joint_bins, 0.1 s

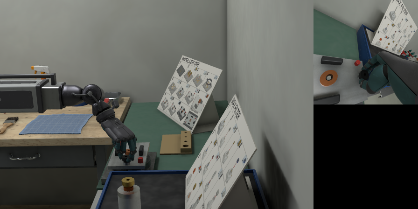R joints 37 89 41 -22 -59 40, 516 -413 991, 1 2 -100, 33 -94 -1, 23, tips 14 29 121, 24 67 123, 6 67 123, -8 28 65, -16 31 57. Torso joints 700. Base. Camera -135 -1651 1573, 51 81 -28, 84 -54 -4

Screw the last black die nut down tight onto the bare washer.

123 128 144 115 101 172 22 128 127 128 128 128 128 128 128 128 128 128 128 128 128 128 128 128 128 128
